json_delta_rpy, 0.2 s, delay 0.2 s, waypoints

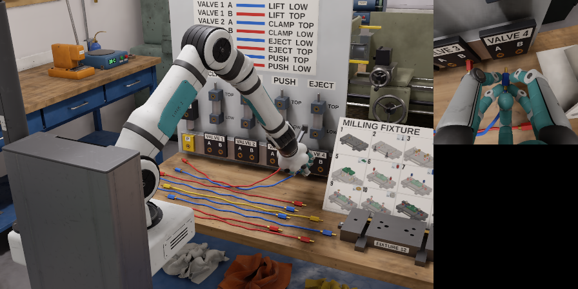R 737 -172 83, 67 -3 -74, -68 -43 -60, 21, tips 0 -25 147, 23 -7 147, 6 8 145, 12 -17 93, -10 -4 145. Base. Camera -719 -664 799, 81 45 -38, 47 -88 -3

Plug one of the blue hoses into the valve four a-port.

{"arm": {"position": {"x": 22.4, "y": 0.7, "z": -16.0}, "rotation": {"roll": -0.7, "pitch": -4.1, "yaw": 8.3}, "grip": 0.04, "thumb": {"thumb_x": 0.0, "thumb_y": -0.1, "thumb_z": 0.0}, "index": {"index_x": -0.1, "index_y": -0.2, "index_z": -0.6}, "middle": {"middle_x": -8.0, "middle_y": -7.8, "middle_z": -6.9}, "ring": {"ring_x": -0.2, "ring_y": 0.3, "ring_z": 0.6}, "little": {"little_x": 10.2, "little_y": 6.4, "little_z": -6.4}}, "base": {"forward": -0.3, "left": 0.0, "turn_left": 0.0}}
